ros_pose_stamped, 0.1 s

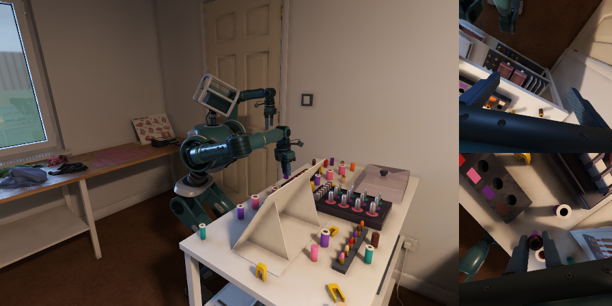R 446 -49 133, 11 12 -99, 71 -70 0, 22. L 251 370 278, 0 0 -100, 0 100 0, 110. Base. Camera 649 -1223 603, -38 88 -30, 92 39 -3
right_pose: {position: {x: 0.4463, y: -0.0492, z: 0.1330}, orientation: {x: -0.919, y: -0.385, z: -0.073, w: 0.032}}
right_gripper: {position: 0.0223}
left_pose: {position: {x: 0.2514, y: 0.3696, z: 0.2778}, orientation: {x: -0.001, y: 1.000, z: 0.001, w: 0.001}}
left_gripper: {position: 0.1100}
base: {forward: 0.0000, left: 0.0000, turn_left: 0.000}

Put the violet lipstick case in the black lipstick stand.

right_pose: {position: {x: 0.4634, y: 0.0028, z: 0.1220}, orientation: {x: -0.920, y: -0.381, z: -0.085, w: 0.037}}
right_gripper: {position: 0.0126}
left_pose: {position: {x: 0.2515, y: 0.3696, z: 0.2779}, orientation: {x: -0.001, y: 1.000, z: 0.000, w: 0.001}}
base: {forward: -0.0002, left: 0.0000, turn_left: 0.000}
